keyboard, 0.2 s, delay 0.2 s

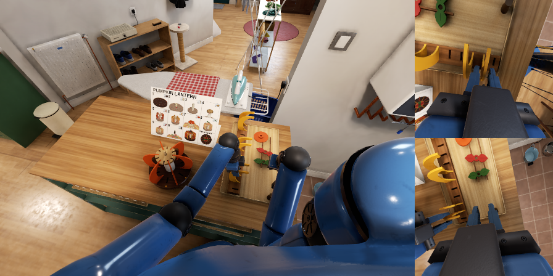R 287 652 338, 11 93 35, 95 0 -31, 22. L 136 743 364, 25 97 -6, -23 0 -97, 22. Base. Camera 1740, 0 80 60, 100 0 0

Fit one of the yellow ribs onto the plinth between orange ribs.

L> f8 x22
